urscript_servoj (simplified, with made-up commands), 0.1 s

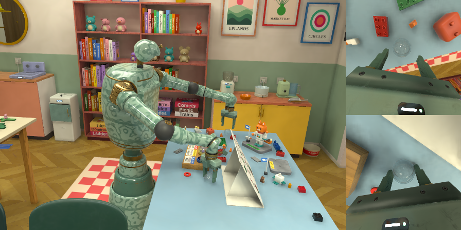R joints 73 27 -94 71 98 -84 18, 527 -178 797, -1 0 -100, 81 -59 0, 56. L joints 69 45 -67 41 102 -93 -89, 553 501 848, 0 1 -100, -93 36 1, 76. Torso joints 349. Base. Camera 684 -1468 1590, -26 91 -33, 96 28 2
right: servoj([1.2745, 0.4688, -1.6375, 1.2405, 1.7165, -1.4577, 0.3114])
right: rq_move(124)
left: servoj([1.1984, 0.7786, -1.1630, 0.7141, 1.7829, -1.6198, -1.5562])
left: rq_move(78)
set_torso([0.349])
set_base([0.000, 0.000, 0.0000])

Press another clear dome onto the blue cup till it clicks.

right: rq_move(137)
set_base([0.000, 0.000, 0.0003])
